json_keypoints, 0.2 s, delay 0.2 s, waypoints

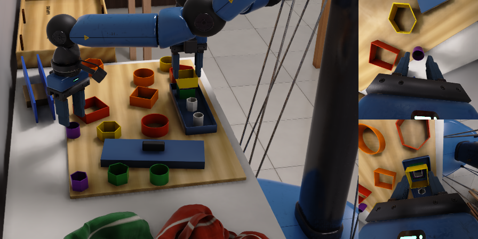R 309 -78 812, 0 0 -100, -100 0 0, 51. L 626 68 794, 0 0 -100, 71 70 0, 43. Base. Camera 611 1307 1550, -17 -83 -53, -98 19 2
{"right": {"points": [309.2, -77.2, 932.4, 344.4, -77.5, 812.4, 273.4, -77.5, 812.5]}, "left": {"points": [625.8, 67.3, 913.8, 648.0, 89.9, 793.9, 603.1, 45.3, 793.8]}, "base": [0.0, 0.0, 0.000]}

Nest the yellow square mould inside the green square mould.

{"right": {"points": [310.5, -77.9, 932.3, 343.8, -78.2, 812.2, 276.6, -78.1, 812.4]}, "left": {"points": [624.0, 67.2, 914.0, 646.8, 90.0, 794.2, 602.2, 45.1, 793.8]}, "base": [-0.4, 0.7, 0.000]}
